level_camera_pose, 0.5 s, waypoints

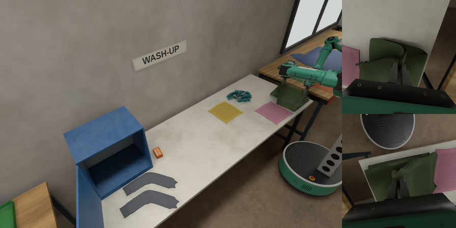R 1208 1192 1572, -13 99 -9, -81 -16 -57, 7. L 1082 1193 1760, -6 100 -5, 82 7 57, 8. Base. Camera 1326, -5 65 75, 100 8 0
R802798643487599491419484443007 L770798690494600495582507557008 B500500500

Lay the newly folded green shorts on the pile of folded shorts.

R811808650482598487420478444004 L780808696491599494581510557008
